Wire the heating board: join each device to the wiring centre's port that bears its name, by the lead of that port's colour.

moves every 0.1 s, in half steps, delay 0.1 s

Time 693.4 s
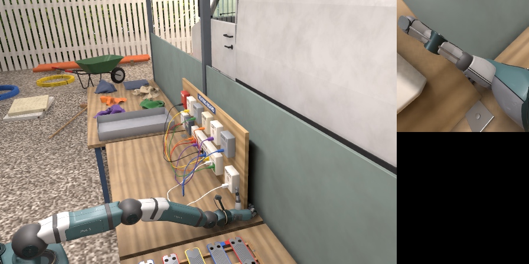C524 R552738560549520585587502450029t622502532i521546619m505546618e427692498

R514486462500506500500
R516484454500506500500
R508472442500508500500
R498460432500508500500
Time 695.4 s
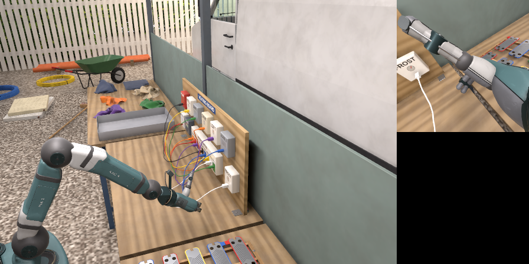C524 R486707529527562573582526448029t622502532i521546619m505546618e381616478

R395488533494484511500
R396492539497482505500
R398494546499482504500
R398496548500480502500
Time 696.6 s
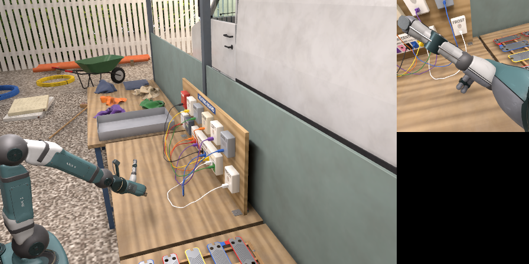C524 R422706556490566574595528488029t622502532i521546619m505546618e352609469

R410512575502472498500
R412512575504472499500
R412514577504472499500
R412516579504472499500
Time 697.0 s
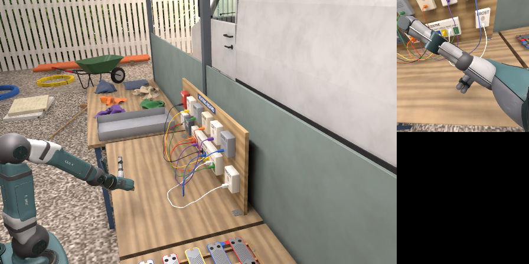C524 R406708569478565572596526505029t622502532i521546619m505546618e353609472

R413516580504474499500
R415518580506476499500
R417520581506476499500
R423520576504478499500
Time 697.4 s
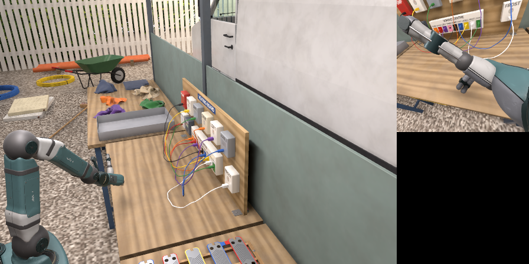C524 R389711584466564569594525523029t622502532i521546619m505546618e355610482

R448512550502486498500
R475504521502494500500
hold
hold
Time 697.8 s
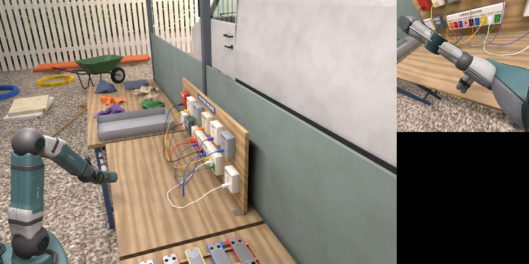C524 R378714594459563566591524533029t622502532i521546619m505546618e356612489

hold
hold
R500498502
R499500504
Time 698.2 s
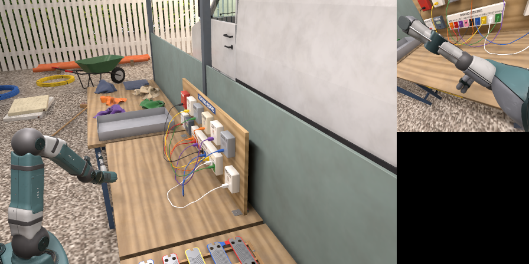C524 R378714594459562567591524534029t622502532i521546619m505546618e356612490

R499500504
hold
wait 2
R500498500
R500490500e500490500
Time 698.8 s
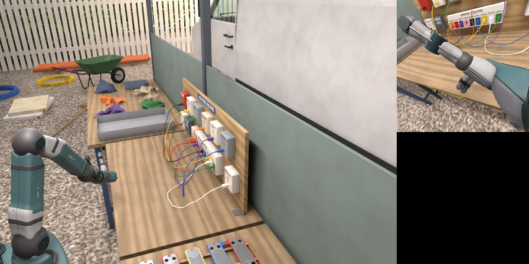C524 R378714595459562567591524534029t622502532i521546619m505546618e356612490

R500476500e500476500
R500464500e500464500
R500456498e498458498
R500448498e497454493
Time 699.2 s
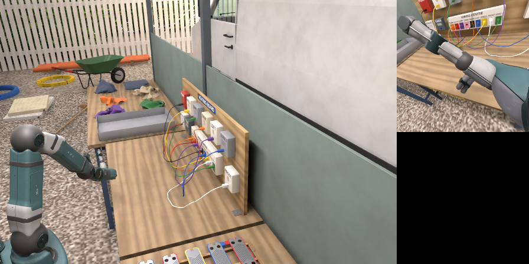C524 R378708595459562567591524534029t622502532i521546619m505546618e356606489

R500448500e499454494
R500454500e500456498
R500456500e500456500
R500456500e500456500
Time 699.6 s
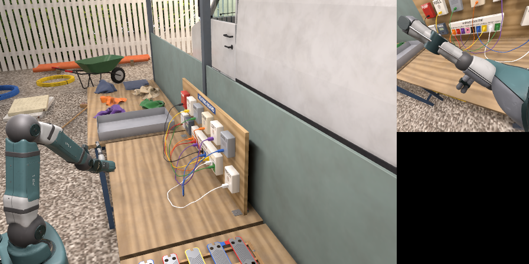C524 R378697594459562567591524534029t622502532i521546619m505546618e355596488

R500456500e500456500
R500460500e502458502
R500460500e500458502
R500458500e500458500
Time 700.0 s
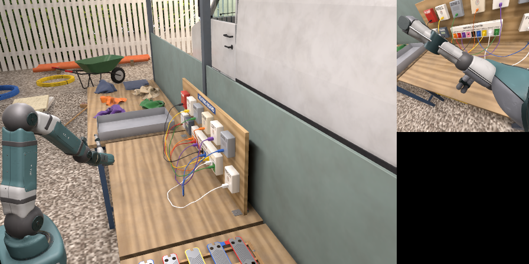C524 R378688594459562567591524534029t622502532i521546619m505546618e355587489

R500458500e500458500
R500458500e500458500
R500458500e500458500
R500458500e500458500
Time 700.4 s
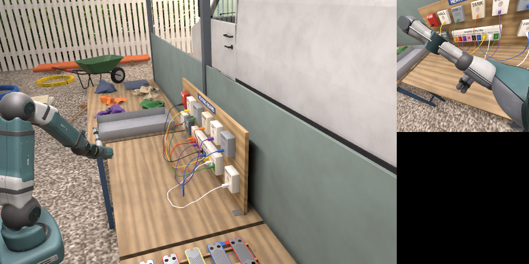C524 R378679595459562567591524534029t622502532i521546619m505546618e355578489

R500460500e500458502
R500462500e501458504
R500468500e502460509
R500478500e502472509
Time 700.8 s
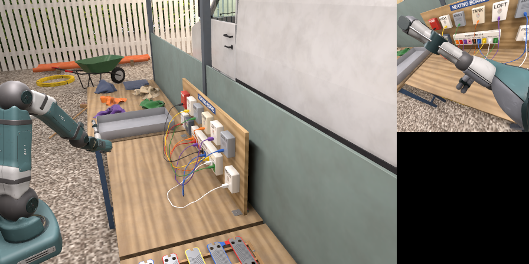C524 R378672595459562567591524534029t622502532i521546619m505546618e356571489

hold
hold
hold
hold
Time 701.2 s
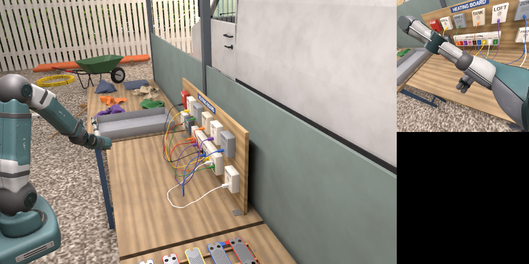C524 R378669595459562567591524534029t622502532i521546619m505546618e356568490

hold
B500500499
B500500497
B500500492
B500500487
